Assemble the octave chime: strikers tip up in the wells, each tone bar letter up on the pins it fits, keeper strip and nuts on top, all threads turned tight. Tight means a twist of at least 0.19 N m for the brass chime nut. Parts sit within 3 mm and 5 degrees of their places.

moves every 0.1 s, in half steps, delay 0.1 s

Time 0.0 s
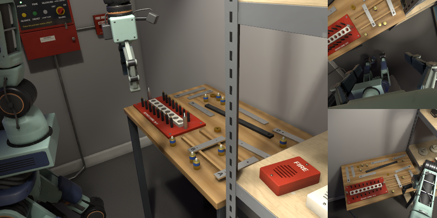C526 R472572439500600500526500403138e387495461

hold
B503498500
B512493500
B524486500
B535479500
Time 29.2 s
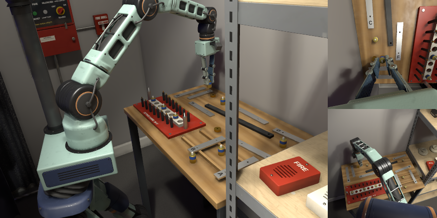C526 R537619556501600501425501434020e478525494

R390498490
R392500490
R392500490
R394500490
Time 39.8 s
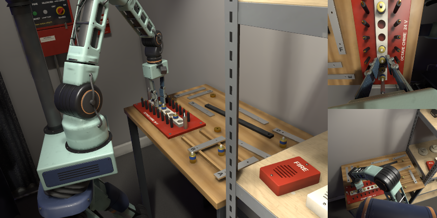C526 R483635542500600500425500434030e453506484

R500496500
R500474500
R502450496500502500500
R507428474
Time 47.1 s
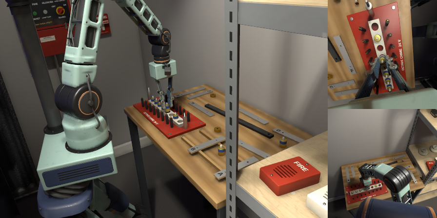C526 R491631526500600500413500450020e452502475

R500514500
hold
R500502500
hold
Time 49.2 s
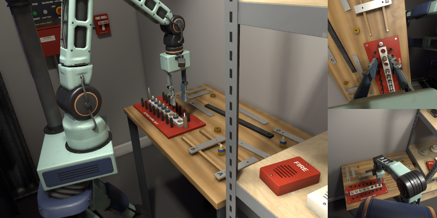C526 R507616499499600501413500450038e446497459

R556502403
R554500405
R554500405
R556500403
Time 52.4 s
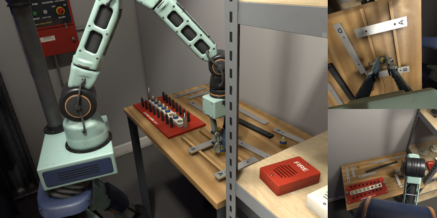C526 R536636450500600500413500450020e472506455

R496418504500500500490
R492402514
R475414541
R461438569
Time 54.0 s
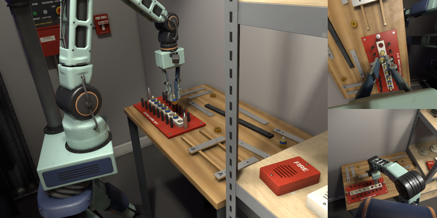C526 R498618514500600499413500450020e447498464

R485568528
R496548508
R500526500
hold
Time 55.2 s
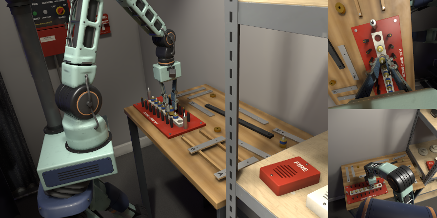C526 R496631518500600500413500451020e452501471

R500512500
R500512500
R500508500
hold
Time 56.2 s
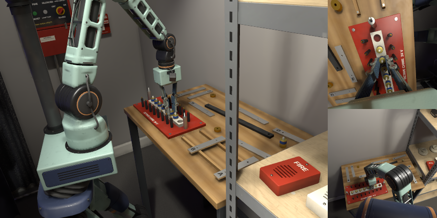C526 R495635518500600500413500450021e454502473

hold
hold
R500496500
R500476500
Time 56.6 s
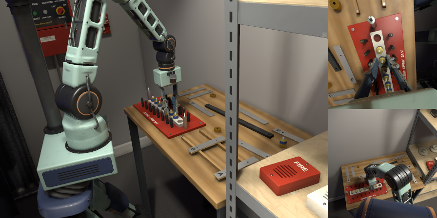C526 R495635518500600500414500450029e454502473

R504456498
R522440484
R545440467
R567460451
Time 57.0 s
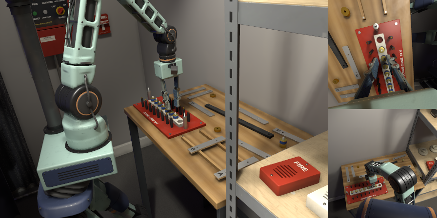C526 R500623515500600500414500450030e450499467

R581488444500500500508
R589500438
R589500438
R587500436
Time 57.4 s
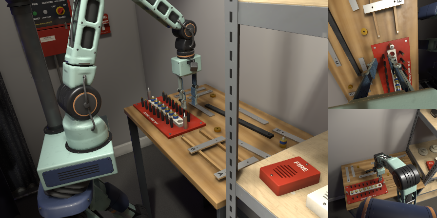C526 R519622502500600501414500450038e457501465

R589500438
R587500438
R587500438
R589500436
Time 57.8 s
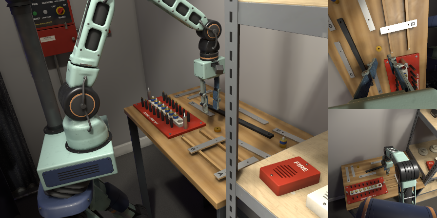C526 R538622488499600501414500450038e468505464

R587500438
R587500440
R589500438
R587500438
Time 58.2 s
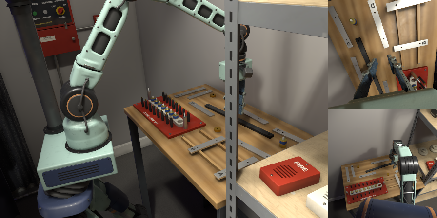C526 R558622475499600501414500450037e481512462

R587500438
R589500438
R587504440
R583512442
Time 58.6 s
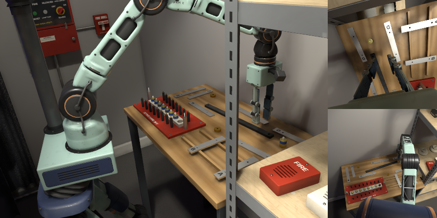C526 R577622461499600501414500450037e494523457

R573524447
R547534467
R520536486498502498500
R506520498
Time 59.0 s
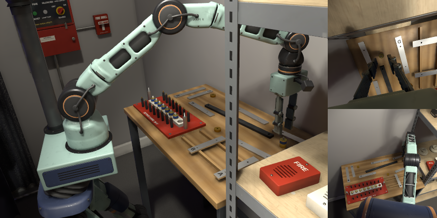C526 R587628454499600501413500450038e503534454

R500506502
hold
hold
hold
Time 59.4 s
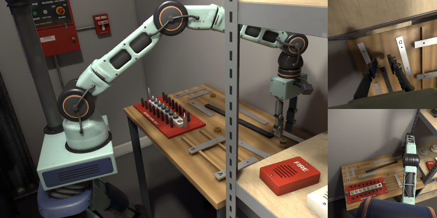C526 R587629454500600500413500450038e503534454

hold
R502514502
R504528502
R504534502
R500532502502498500500
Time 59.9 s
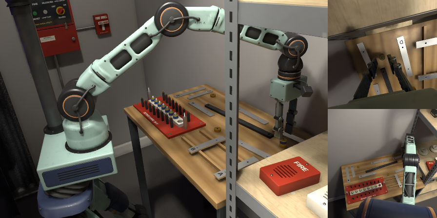C526 R588632454500600500413500450038e504535454

R500528502
R500520500500500500500
hold
hold
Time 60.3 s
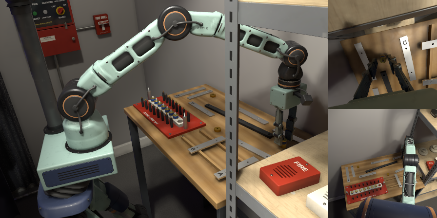C526 R588638454500600501414500450038e506537454

R500500498500500500475
hold
hold
hold
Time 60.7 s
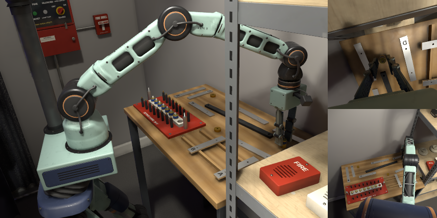C526 R588638454500600500414500450021e506537454

hold
hold
R500496500
R500476500
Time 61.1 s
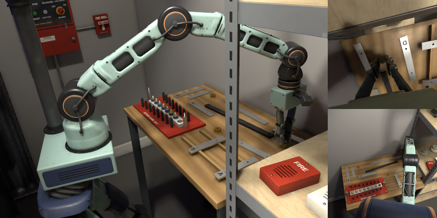C526 R588638454500600501414500450020e506537454

R500450500
R500418500
R496400504
R472410517
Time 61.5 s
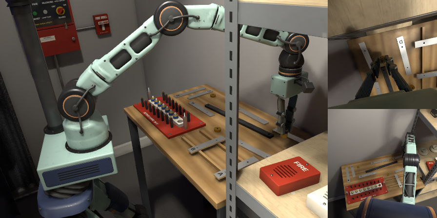C526 R588625454500600501414500450020e503534454

R443434533
R419464546
R407486554
R403500556
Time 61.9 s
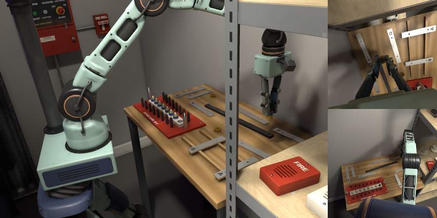C526 R572613463501600500414501450020e488517458

R403502556
R403500556
R403498556
R403498556
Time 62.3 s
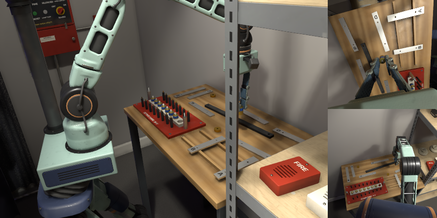C526 R551613476501600500414501450020e472506461

R405500556
R405500556
R403500556
R403500556
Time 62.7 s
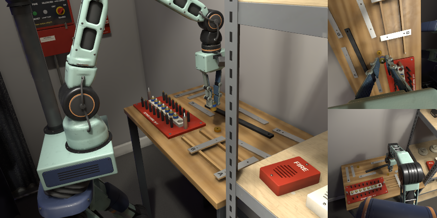C526 R529613488500600500414500450020e457500461

R405500556
R405504554
R409516552
R435546539
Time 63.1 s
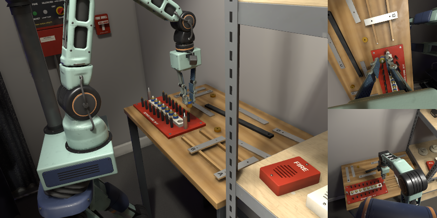C526 R511614498500600500414500450020e448497459

R466574521
R488572508
R496552502
R500524498
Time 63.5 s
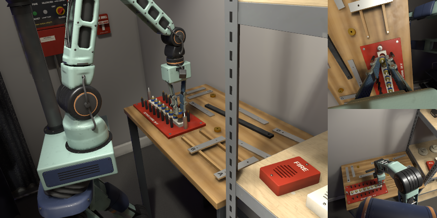C526 R504629502499600500413499450020e452499464

hold
hold
R500500500
hold
R500504500
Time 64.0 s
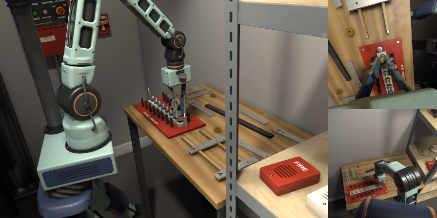C526 R504630502500600500413500450020e452499464

R500508500
R500508500
R500508500
R500512500
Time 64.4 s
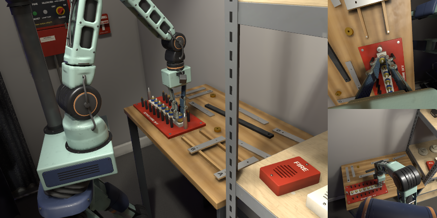C526 R504631502500600500413500450020e453500465

R500514500
hold
R498502500
hold
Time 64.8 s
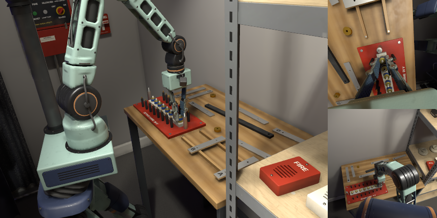C526 R504633502500600500413500450020e454500466

hold
R500508500
R500514500500502500510
R500512500500502500509
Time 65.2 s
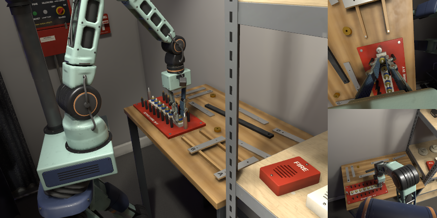C526 R504634502500600500413500450020e455501467

hold
hold
R500496500
R500478500
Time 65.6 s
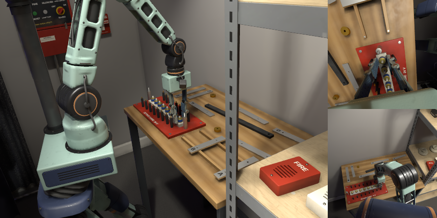C526 R504635502500600500413500451030e455501467

R502454498500496500500
R508432484500480500500
R519424466500460500511
R527440449500442500500
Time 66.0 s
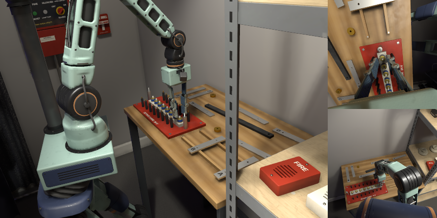C526 R505624500500600500419500442030e448497460

R533464435498430500500
R538484427498428500500
R540492425498426500500
R542498423500424500500
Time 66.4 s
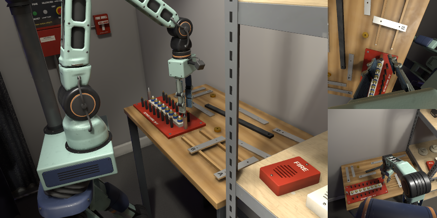C526 R512617486500600500458500409041e447496455

R540504423498424500500
R538512427498426500500
R535522429498426500500
R531544439498432500500
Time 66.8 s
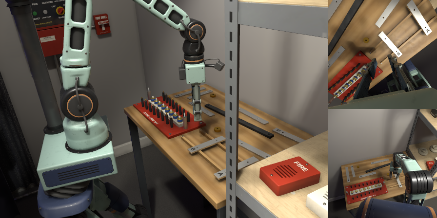C526 R521618469500600501513501401041e452498453

R523560454500444500500
R515558474500466500500
R504542492498488498500
R500522500
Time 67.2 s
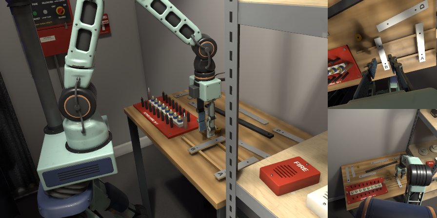C526 R526630461499600501545501411041e462501453

R500506502
R500500500500500500500
hold
hold
R498516502
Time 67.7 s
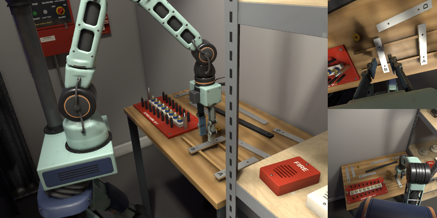C526 R526632461500600500545500411041e462501453

R498532502
R498536502
R500526500
R500514500
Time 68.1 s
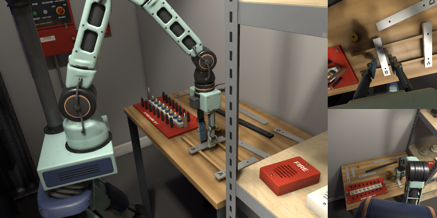C526 R525638461500600500545500411041e467503454

hold
hold
R500498500500500500475
hold
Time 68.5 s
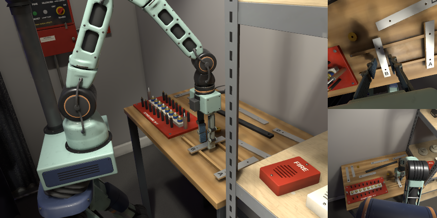C526 R525639461500600500545500411040e467503454

hold
hold
hold
hold
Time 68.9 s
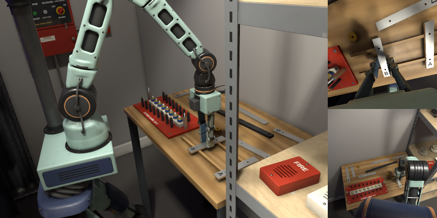C526 R525638461500600500545500411024e467503454

R500498500
R500480500
R500456500
R498428502
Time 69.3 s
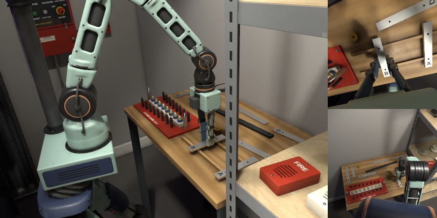C526 R525634461500600500545500411024e464501453

R496412510
R479426538
R465456567
R456482587
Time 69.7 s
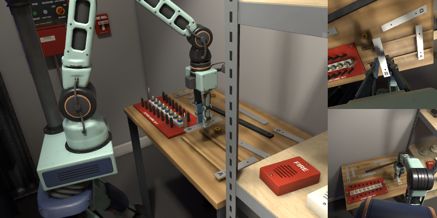C526 R521619469500600500545500411024e452497453

R454496591
R452500591
R452502591
R454500593
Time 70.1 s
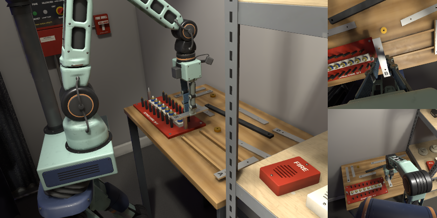C526 R511618489500600499545499411024e448497456

R454502591
R456506587
R460514579
R475524549
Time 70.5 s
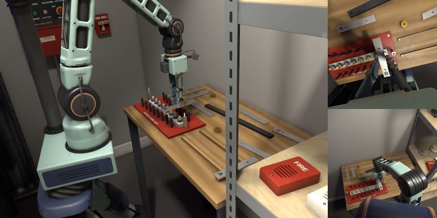C526 R501620507500600499545499411024e449498461

R490530522
R498520504
hold
R500500498
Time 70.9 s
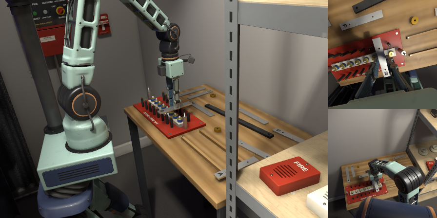C526 R500624510499600500545500411024e451499463

hold
hold
R500504500
R502506500
R502508498
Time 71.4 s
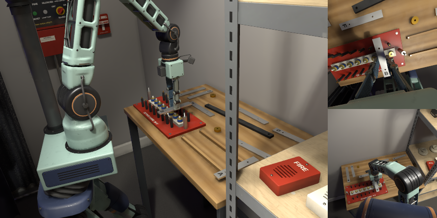C526 R500625510499600500545500411024e452499463

R500508498
R498510500
R500510502
hold
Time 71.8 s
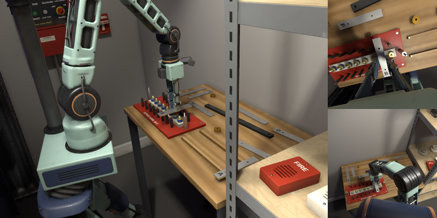C526 R500627510499600500545500411024e453499464

R500502500
hold
hold
R500502500
R500506500500498500510
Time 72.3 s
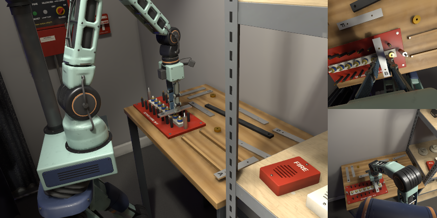C526 R500628510500600500545500411024e453499464

R500506500500498500507
hold
hold
R500496500
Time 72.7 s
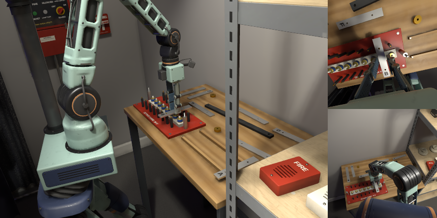C526 R500628510499600500546500411031e453499464

R504482508500498500500
R510468520500492500500
R521474542500466500500
R531488561500440500500
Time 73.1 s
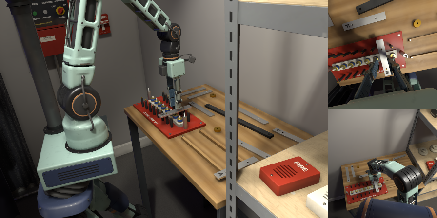C526 R502623515500600500556500417031e454500465

R531498563500428500500
R527500555500424500510
R523502550502424500500
R525504551502424500500
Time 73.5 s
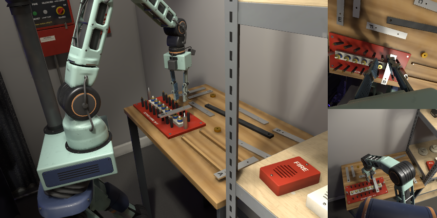C526 R508623527499600500591501459031e463504470

R525502551502424498500
R523502548500424498500
R523502548500424500500
R523504550500424500500
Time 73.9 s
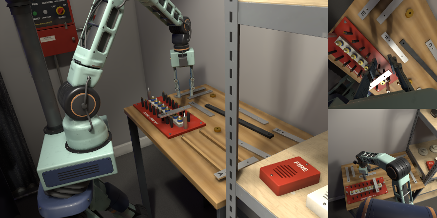C526 R513624538499600500599501516041e471510475

R525504551502424498500
R523502550502424498500
R523502550500424500500
R523502550500424500500
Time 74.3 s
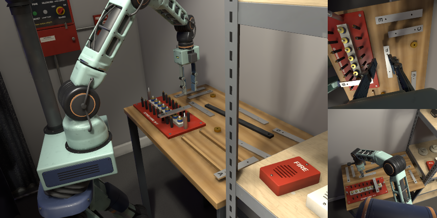C526 R518624549500600500574500567041e480517479

R525504551502424500500
R525504549502424500500
R525504549500424498500
R523504550500424498500
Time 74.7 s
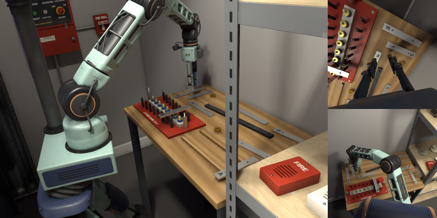C526 R524625560500600500526500597041e487527485

R521506550500422500500
R523512548500424500500
R525522553502428498500
R525532553502436498500
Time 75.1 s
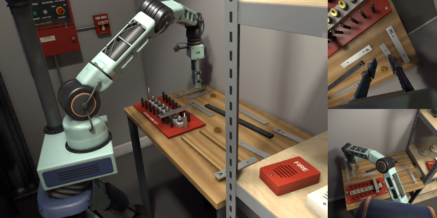C526 R528628571500600500469500595041e492540493

R519538536500458498500
R510538520500480500500
R502522506
hold
